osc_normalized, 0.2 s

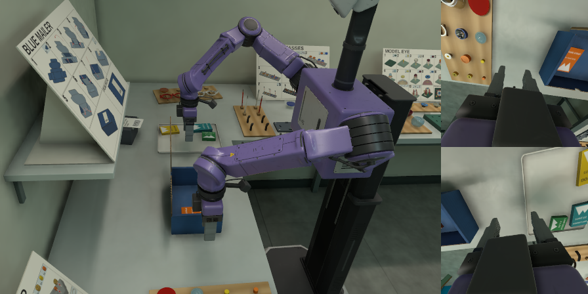R 519 -200 943, 1 0 -100, 1 -100 0, 69. L 504 320 959, 0 0 -100, -1 -100 0, 41. Base. Camera 626 987 1661, -17 -82 -54, -99 15 8

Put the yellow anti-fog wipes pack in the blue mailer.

[0.106, -0.336, -0.039, 0.004, 0.005, 0.057, -0.47, 0.000, 0.000, 0.000, 0.000, 0.000, 0.000, 0.14, 0.000, 0.000, 0.000]
